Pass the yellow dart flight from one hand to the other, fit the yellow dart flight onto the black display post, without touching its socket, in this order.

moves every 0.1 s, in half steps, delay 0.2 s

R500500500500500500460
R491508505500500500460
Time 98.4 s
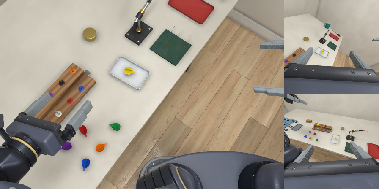C571 R578643318415546526525492597110e656599232 L465643295543536583588463471110e507597216

R476520512499500497460
R454540523496498494500
R438554532497498492500
R427564538497500492460
R424564539497500492460
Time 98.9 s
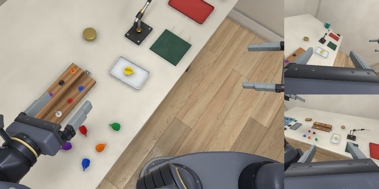C571 R569650322417550524523493597080e653596243 L465643295543536583588463471110e507596216

R424566539495498491460 L503498499
R427564538495498491467
R425564537497500492500
R424564539497500492500
R424564539497500492500
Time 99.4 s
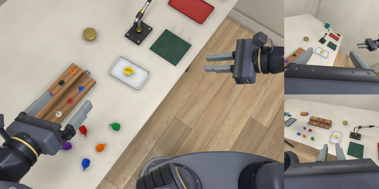C571 R549668332421557520522496598019e641595270 L465643295543536583588463471110e507597216

R426562540497500492500
R427562538497500492500
R425564537495498491500
R428564536497498492500
R430564537497500492500
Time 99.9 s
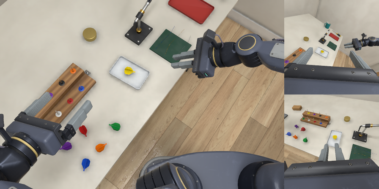C571 R529685343425564516520498598019e621602291 L465643295543536583588463471110e507597216

R433564534497500492500
R434566530498500495500
R442566527500500496500
R446568522499500497500
R455566517499500497500
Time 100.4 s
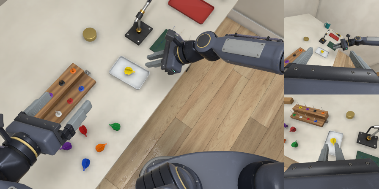C571 R511703351429570514519500598019e600614303 L465643295543536583588462471110e507597216

R465560512
R474550507
R484534502
R491520501
hold
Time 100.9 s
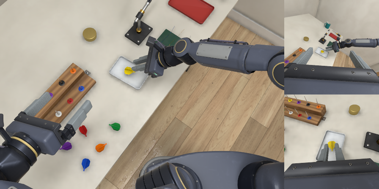C571 R501718354430571513519501598019e590626310 L465643295543536583588462471110e507597216

hold
hold
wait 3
R503496497
hold
hold
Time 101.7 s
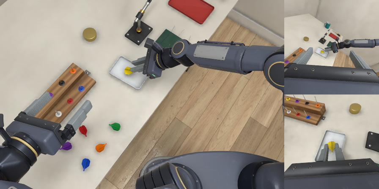C571 R501719354430571513519500598019e590627311 L465643295543536583588462471110e507597216

hold
R496504499
R489510500
R482518502
R480522503
R480520501
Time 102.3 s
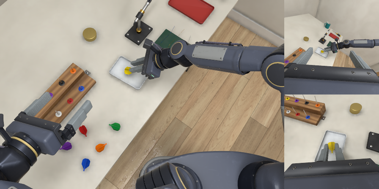C571 R499721354430571513519500598019e588629311 L465643295543536583588462471110e507597216

R482516502
R488512502
R494508500
R498502499
hold
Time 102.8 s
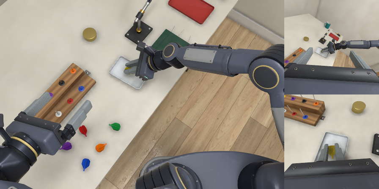C571 R494726355430571513519500598019e584634312 L465643295543536583588462471110e507597216

hold
R503498499500500500482
hold
hold
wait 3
R501492498 L503506503502502501460
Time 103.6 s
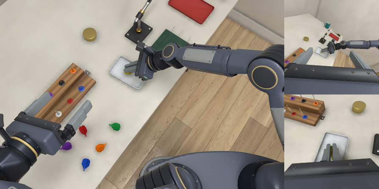C571 R494726355430571513519501598000e584634312 L465643295543536583588462471110e507597216

R501478498 L508518514504508501460
R501458498499500502500 L511534528506514500460
R501438496499498504500 L514548540510520502500
R501434492496490509500 L516558547512524503460
R500442489493482519500 L518560548512524503460
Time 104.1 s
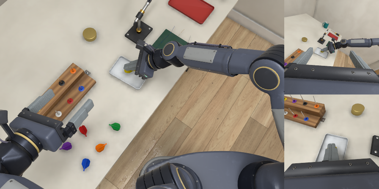C571 R494720355430570513519501598000e584629309 L466648300549533581586464463096e500595225

R500450489490478524500 L519562550512524503460
R501458487490476526500 L519562550512524503460
R500462485490476526500 L516560547512524503473
R500464483490476526500 L517558545512522503500
R502464484490474526500 L521558545510522502500e463546593
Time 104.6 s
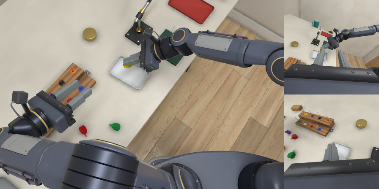C571 R494707353418557495501510599000e596632316 L470665313565527571576471441024e488598261

R504464484492474527500 L523558546510522502500e461546573
R504464484490476526500 L523556546510522502500e460546557
R502464484489476528500 L523554546510520502500e464546548
R504464484489474528500 L527550545510518502500e473544547
R506464485490474526500 L530546544510518502500
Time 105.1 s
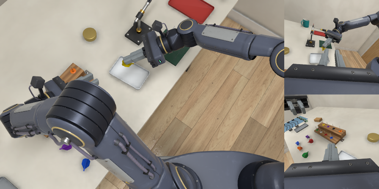C571 R494697349411535472476517596000e601641323 L475680326578521558562478424018e478610279

R508464486490476524500 L536540540507514503500
R505470487491480522500 L537530532504508501500
R504474489495484519500 L535518525502504501500
R504482491497488514500 L528510517
R505488493497492507500 L519502507
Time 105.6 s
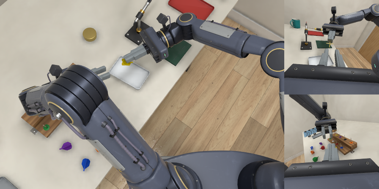C571 R495689346414512451453517587000e600652327 L483691337585518549552484416018e476617289

hold
hold
L501498498
hold
hold
hold
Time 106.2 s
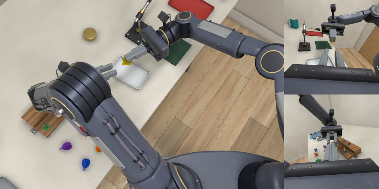C571 R495687345416507447448516584000e599654327 L486692339585519549552484416018e477617289

L503498497
hold
L503496497
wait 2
L510500502
L517502507
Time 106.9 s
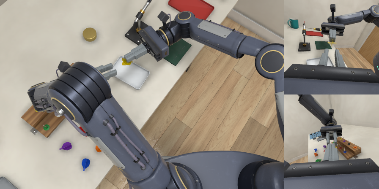C571 R495687345416507447448516584000e599654327 L486692339585519549552484416018e477617289

L528502511
L531502514
L529502514
L524504510
L519502507498500499500
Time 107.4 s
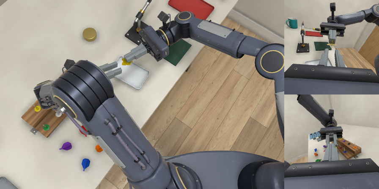C571 R495687345416507447448516584000e599654327 L491693342585519549552484416018e479616290

L515500506
hold
hold
L501498496502500501482
hold
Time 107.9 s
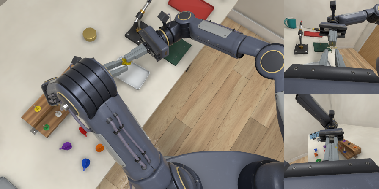C571 R495687345416507447448516584000e599654327 L495693344585519549552483416018e480616291

hold
hold
hold
hold
L503498499
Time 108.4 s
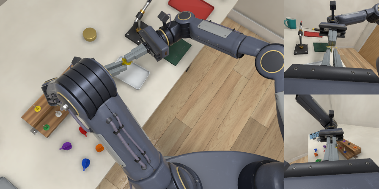C571 R495687345416507447448516584000e599654327 L495693343585518549552484416000e480616291

hold
R503498499500500500518
hold
hold
hold
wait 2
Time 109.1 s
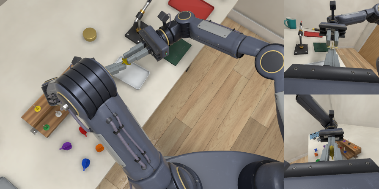C571 R495687345416507447448516584018e599654327 L495693344585518549552484416000e480616291

R503498497500500500512 L501498498
R514498503 L494496493
R525496512 L483496489
R542496525501502498500 L465494484496494505500
R551498529500504494500 L451496483490488509500
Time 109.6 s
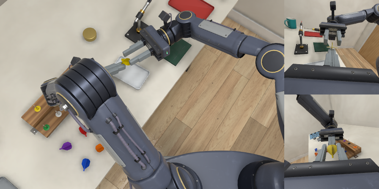C571 R498687346416507447448516584030e600654328 L493693343585518549552484416000e479617291

R544504524498510482500 L443498486484482513500
R530510516496514471500 L439502491480478518500
R518512509498516467500 L439502496479476522500e518476481
R513514505498518467500 L439502496479476522500
R509514504497516469500 L441504496479476522500
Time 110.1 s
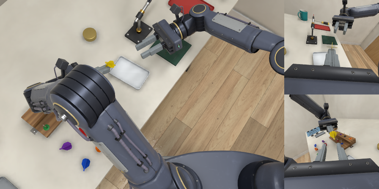C571 R507689353414522455460526588030e607645326 L478694340573537558567480428000e480611285

R507512503498514473500 L442504494479476522500
R507508503499510480500 L440504494479474522500
R506504500499508487500 L438502493479474522500
L439502491479476522500
L441502492479476520500
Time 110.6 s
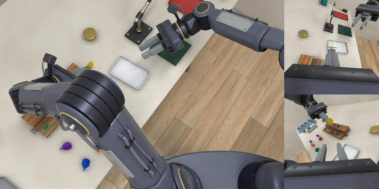C571 R508692354416540464477534591030e606636322 L461695339550561562585482450000e485606279

L438502493479474522500
L441502492479476522500
L441502492481476521500e522498511
L440504489481476521500
L448518490482478519500
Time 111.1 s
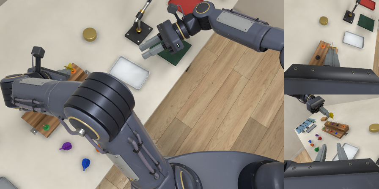C571 R508692354416540464478534591030e606636322 L445696337523579557596492472000e490603278

L458530492485482516500
L474536494490490509500
L491530496496496505500
L501520498
R503498497 L503510497
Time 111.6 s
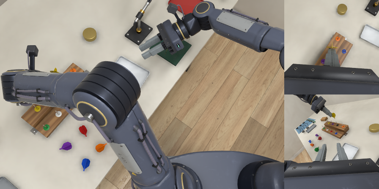C571 R508692354416540464478534591030e606636322 L435703335507587549599500485000e491606284

L503504499500500500500
hold
hold
hold
hold
hold
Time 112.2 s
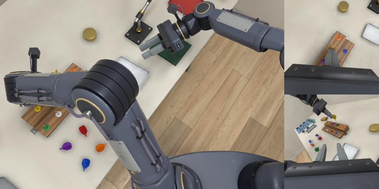C571 R508692354416540464478534591030e606636322 L435705335507587549599500485000e490607285

hold
L503500497
L503504497
L503506497
L503506497
L503504497
L503504499
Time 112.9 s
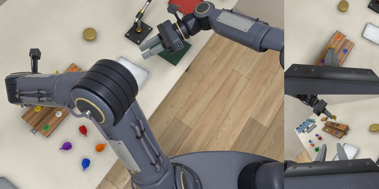C571 R508692354416540464478534591030e606636322 L436707335507587549599500485000e490607286

L503506499
L503508497
L503510497
L503510497
L503512497
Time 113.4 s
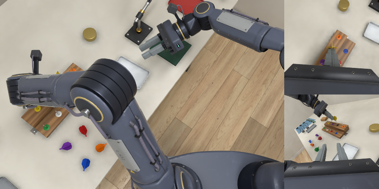C571 R508692354416540464478534591030e606636322 L436708335507586550599500486000e489608286

L503510497
L503498499500500500500
hold
hold
hold
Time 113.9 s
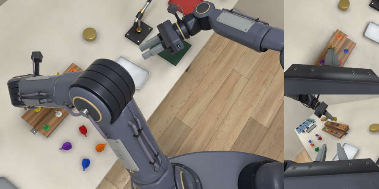C571 R508692354416540464478535591030e606636322 L436710335507586550599500486000e489608286

hold
hold
L503498497500500500518
hold
hold
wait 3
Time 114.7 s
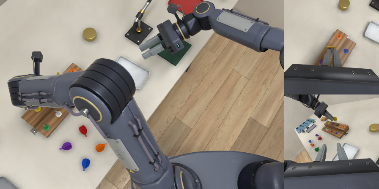C571 R508692354416540464478534591030e606636322 L436710335507586550599500486018e489608286

hold
L500488494
L499476487498500499540
L498460478498500499540
L499448470500500500540
L504438463502500501536
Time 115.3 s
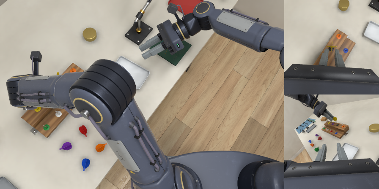C571 R508692354416540464478534591030e606636322 L435707334507587549599500486018e490606284

L509430456
L512430458
L516436459
L515450467
L510462476
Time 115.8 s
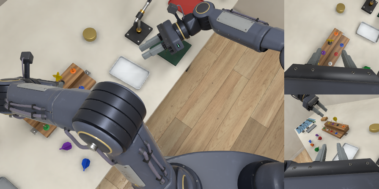C571 R508692354416540464478534591030e606636322 L437690324507586550599500486060e494597266

L505480487
L504492495
hold
hold
hold
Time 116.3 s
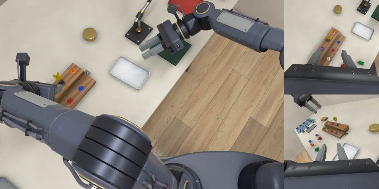C571 R508692354416540464478535591030e606636322 L438684320507587550599500486060e495595258

hold
hold
hold
hold
hold
